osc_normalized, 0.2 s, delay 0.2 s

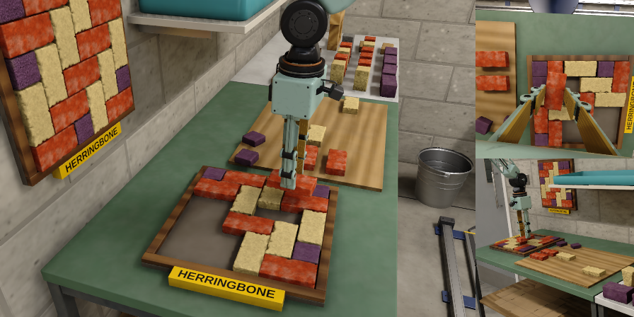R 750 61 111, 0 -2 -100, 9 100 -2, 51. Base. Camera 621 846 622, 27 -81 -52, -95 -32 1

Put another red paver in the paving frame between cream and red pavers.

[0.025, 0.085, -0.069, -0.005, 0.002, 0.050, 0.54, 0.000, 0.000, 0.000]
